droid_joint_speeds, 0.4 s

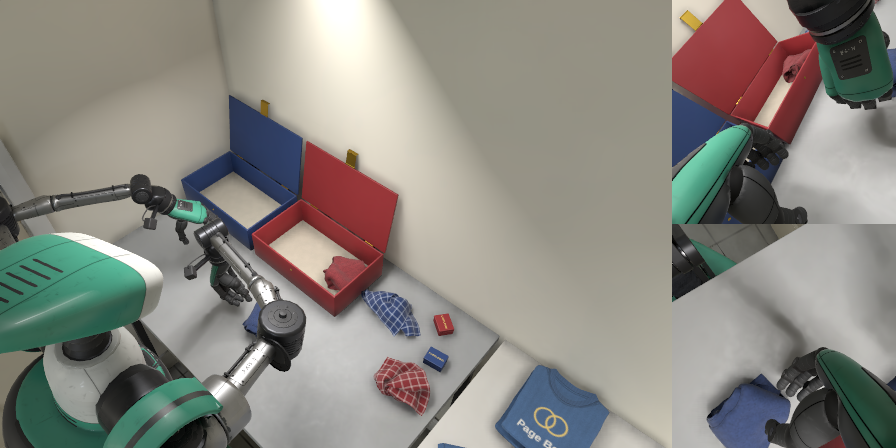R joints 87 -7 -89 75 75 -96 -26, 412 102 87, 21 -66 -72, -21 69 -69, 36, tips 15 21 124, 21 72 125, 4 72 126, -13 73 122, -27 75 109. L joints 118 92 -116 120 92 -48 -11, 450 314 135, 1 1 -100, -81 59 -1, 60, tips 15 -9 124, 21 -84 125, 4 -84 125, -12 -85 121, -27 -87 109. Torso joints 229. Base. Camera 0 -621 1205, 50 47 -73, 67 -74 -1

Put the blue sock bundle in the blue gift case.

[-0.01, 0.06, 0.13, 0.07, 0.01, -0.03, 0.04, 0.62, 0.000, 0.000, 0.000, 0.000, 0.000, 0.000, 0.000, 0.000, 0.000, 0.000, 0.000, 0.000, 0.000, 0.000, 0.000, 0.00, 0.00, 0.00, 0.00, 0.00, 0.00, 0.00, 0.37, 0.000, 0.000, 0.000, 0.000, 0.000, 0.000, 0.000, 0.000, 0.000, 0.000, 0.000, 0.000, 0.000, 0.000, 0.000, -0.001, 0.000, 0.000, 0.000]
